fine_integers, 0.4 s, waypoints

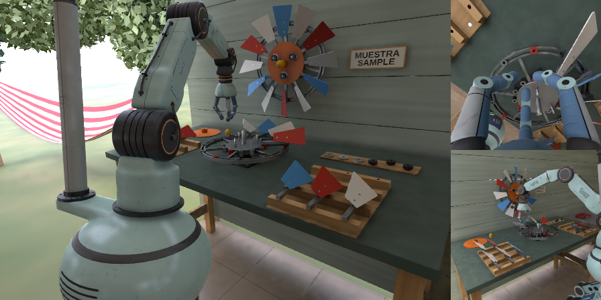R 556 123 158, 3 5 -100, 17 -98 -4, 29, tips 0 -22 146, 19 11 146, -20 11 147. Base. Camera -488 -470 390, 82 48 -31, 49 -87 -6
55557,12343,15775,-30865,-2701,-483,2883,0,-2206,14624,1921,1142,14645,-1984,1130,14689,0,0,0

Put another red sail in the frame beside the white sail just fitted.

53195,27680,15716,-31021,423,826,2850,0,-2181,14700,1942,1141,14641,-1978,1115,14693,-2,-2,-1
